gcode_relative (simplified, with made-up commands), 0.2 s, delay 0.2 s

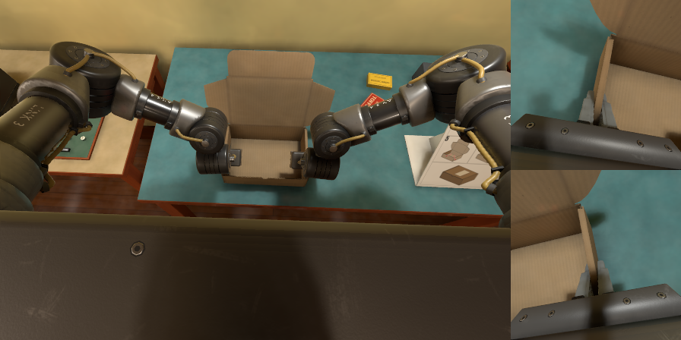R 461 -143 45, 50 -1 -87, -1 -100 0, 9. L 466 107 45, 50 -1 -87, -2 -100 0, 9. Base. Camera 108 2 746, 40 1 -92, 3 -100 0

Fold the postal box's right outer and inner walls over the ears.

T1 G91 G1 X0.0 Y0.1 Z-5.3 A0.0 B0.0 C0.0 S7.4
T2 G91 G1 X0.0 Y0.0 Z-5.9 A0.0 B0.0 C0.0 S7.4
